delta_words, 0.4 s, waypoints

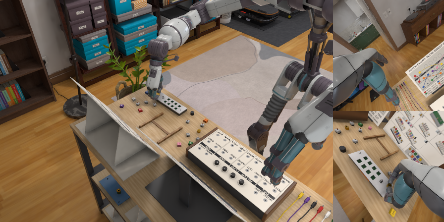R -57 913 1170, 9 98 17, -42 19 -89, 2, tips 23 41 133, 27 72 135, 9 54 87. L 263 453 369, 0 100 0, 86 0 52, 119, tips 22 14 152, 30 -130 154, 6 -130 154. Base. Camera 936, -1 66 75, 100 1 0

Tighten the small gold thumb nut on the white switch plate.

R right 1 away 1 cw 34 close 2t501505498i501493497m500500494 L right 0 tipaway 0 B500501500
